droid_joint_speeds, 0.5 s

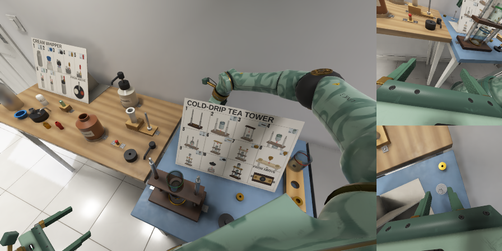R joints 77 44 -98 61 -97 55 -40, 594 -337 113, 27 21 -94, 63 -78 1, 39. L joints -14 44 -11 92 132 -54 98, 349 266 56, 44 -79 -42, -86 -50 5, 110. Torso joints 405. Base. Head -23 49. Camera 116 -31 658, 60 -26 -76, -39 -92 0

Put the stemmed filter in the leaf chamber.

[-0.16, -0.12, 0.05, -0.24, 0.09, -0.10, -0.13, 0.64, 0.00, 0.00, 0.00, 0.00, 0.00, 0.00, 0.00, 0.00, 0.000, 0.000, 0.000, 0.000, 0.00, 0.00]
